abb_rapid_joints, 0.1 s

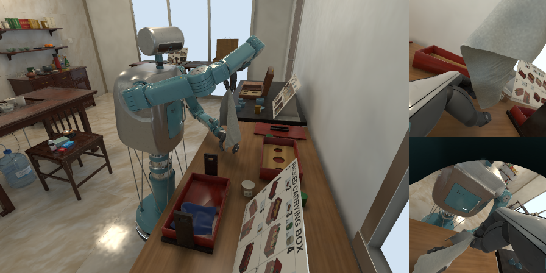R joints 113 4 -74 56 133 -113 -84, 438 -11 386, 0 -1 -100, -90 43 0, 0, tips 12 40 124, 21 45 124, 5 49 126. L joints 20 25 -50 110 5 -24 98, 445 -47 75, 10 -93 -34, -99 -10 0, 45, tips 15 -17 124, 21 -77 126, 4 -77 126. Torso joints 278. Base. Camera 592 -1000 664, -24 85 -47, 96 26 -3
T_ROB_R: MoveAbsJ [112.7,4.1,-74.3,56.1,132.9,-113.4,-84.3], vmax, fine, tool0;
T_ROB_R: g_MoveTo 0.0;
T_ROB_R: Set_thumb [11.6,39.6,124.5];
T_ROB_R: Set_index [20.6,45.1,123.8];
T_ROB_R: Set_middle [4.7,49.2,125.7];
T_ROB_L: MoveAbsJ [19.7,24.9,-50.3,109.6,5.0,-23.9,97.8], vmax, fine, tool0;
T_ROB_L: g_MoveTo 45.1;
T_ROB_L: Set_thumb [15.1,-16.8,124.4];
T_ROB_L: Set_index [21.1,-76.6,125.8];
T_ROB_L: Set_middle [3.8,-77.2,125.5];
Set_torso [278.0];
Set_base [0.0,0.0,0.0];

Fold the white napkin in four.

T_ROB_R: MoveAbsJ [112.6,4.5,-74.3,56.7,133.0,-112.8,-83.4], vmax, fine, tool0;
T_ROB_R: Set_thumb [17.5,61.9,115.7];
T_ROB_R: Set_index [19.2,33.6,118.3];
T_ROB_R: Set_middle [5.0,41.0,121.4];
T_ROB_L: MoveAbsJ [19.8,32.5,-50.0,112.5,7.1,-20.8,100.7], vmax, fine, tool0;
T_ROB_L: g_MoveTo 45.2;
T_ROB_L: Set_thumb [15.3,-16.5,124.8];
T_ROB_L: Set_index [21.1,-76.4,125.8];
T_ROB_L: Set_middle [3.8,-77.3,125.5];
